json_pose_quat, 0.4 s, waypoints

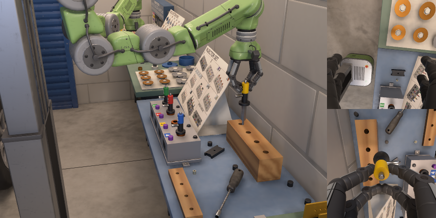R 568 -98 287, 1 0 -100, -100 0 -1, 16, tips 19 -16 146, 18 16 146, -18 6 142, -18 -5 142. L 299 583 258, 0 0 -100, 100 9 0, 126, tips 18 74 147, 18 -74 147, -18 -74 147, -18 74 147. Base. Camera 131 -1096 682, 16 90 -41, 98 -18 -2
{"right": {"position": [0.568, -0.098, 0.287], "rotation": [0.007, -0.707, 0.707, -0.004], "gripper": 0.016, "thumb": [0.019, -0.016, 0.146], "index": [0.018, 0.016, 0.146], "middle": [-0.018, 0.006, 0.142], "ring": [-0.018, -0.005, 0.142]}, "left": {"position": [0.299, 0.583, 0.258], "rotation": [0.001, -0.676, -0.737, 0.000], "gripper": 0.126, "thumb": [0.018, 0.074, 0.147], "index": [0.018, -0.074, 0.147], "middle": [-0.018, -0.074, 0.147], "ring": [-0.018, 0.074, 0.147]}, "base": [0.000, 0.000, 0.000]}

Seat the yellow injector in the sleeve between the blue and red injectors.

{"right": {"position": [0.488, -0.003, 0.307], "rotation": [0.001, -0.708, 0.707, 0.001], "gripper": 0.001, "thumb": [0.019, 0.001, 0.139], "index": [0.019, -0.008, 0.136], "middle": [-0.018, -0.007, 0.136], "ring": [-0.018, 0.007, 0.136]}, "left": {"position": [0.300, 0.583, 0.258]}}
